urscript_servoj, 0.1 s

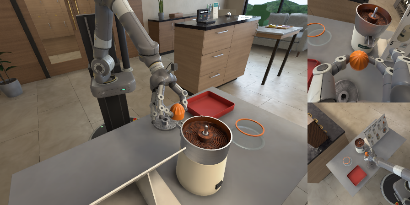R joints -67 12 -39 121 -75 7 167, 633 268 167, 74 17 -65, 33 -94 13, 49, tips 0 -36 175, 30 95 176, 0 36 178, -30 97 176. Torso joints 572. Camera 1097 63 536, -81 20 -55, 27 96 -6
servoj([-1.1662, 0.2136, -0.6875, 2.1100, -1.3069, 0.1287, 2.9176])
rq_move(173)
set_thumb([0.000, -0.036, 0.175])
set_index([0.030, 0.095, 0.176])
set_middle([0.000, 0.036, 0.178])
set_ring([-0.030, 0.097, 0.176])
set_torso([0.572])

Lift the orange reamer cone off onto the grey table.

servoj([-1.3757, 0.2889, -0.9339, 2.1267, -1.3044, 0.0272, 3.0196])
rq_move(199)
set_thumb([0.000, -0.006, 0.165])
set_middle([0.000, -0.013, 0.157])
